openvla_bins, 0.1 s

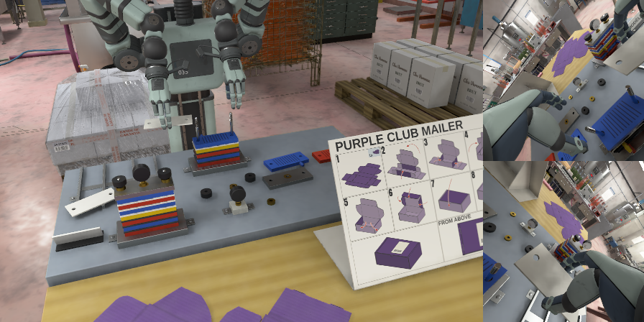R -211 -116 1148, 5 87 50, 13 49 -86, 57, tips 12 5 104, 20 75 105, 5 75 105, -9 35 47. L -27 -179 1193, 1 88 48, -29 -46 84, 68, tips 12 1 105, 20 -79 106, 6 -80 106, -8 -34 55. Base. Camera 648, -4 -87 -49

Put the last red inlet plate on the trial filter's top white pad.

138 124 133 128 125 126 135 128 128 128 128 128 128 128 128 128 128 128 128 149 131 130 129 128 128 214 128 128 128 128 128 128 128 128 128 128 128 128 128 128 128
